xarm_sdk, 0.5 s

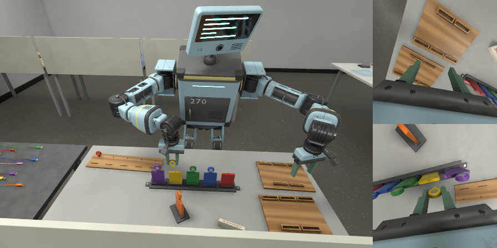R 482 -158 149, 0 0 -100, 2 -100 0, 31. L 542 394 195, 0 0 -100, 29 -96 0, 70. Base. Camera 1160 -48 816, -83 -6 -55, -7 100 1
right.set_servo_cartesian([481.6, -158.4, 149.0, -180.0, -0.1, 1.1])
right.set_gripper_position(236)
left.set_servo_cartesian([542.3, 393.9, 195.1, 179.9, -0.1, 17.0])
left.set_gripper_position(542)
base.move(0.0, 0.0, 0.0)

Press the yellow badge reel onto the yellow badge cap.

right.set_servo_cartesian([497.6, -145.9, 146.4, -180.0, -0.1, 1.6])
right.set_gripper_position(166)
left.set_servo_cartesian([542.3, 393.7, 195.2, 179.9, 0.0, 17.0])
base.move(0.0, -0.1, 0.0)
